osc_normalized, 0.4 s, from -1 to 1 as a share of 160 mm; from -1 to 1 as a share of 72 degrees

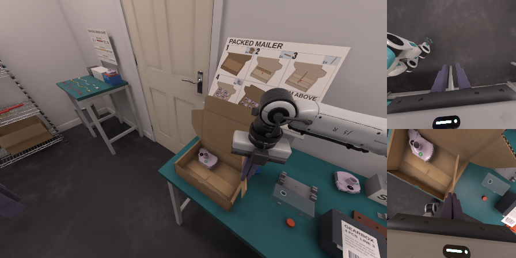R 403 -164 160, 1 0 -100, -27 -96 -1, 2. L 280 400 239, 0 0 -100, 58 82 0, 25. Base. Head 0 39. Camera 155 0 562, 77 1 -64, 1 -100 0

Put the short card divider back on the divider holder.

[-0.290, -0.569, -0.016, -0.003, -0.002, 0.425, 1.00, 0.000, 0.000, 0.000, 0.000, 0.000, 0.000, 0.61, 0.000, 0.000, 0.000, 0.000, 0.000]
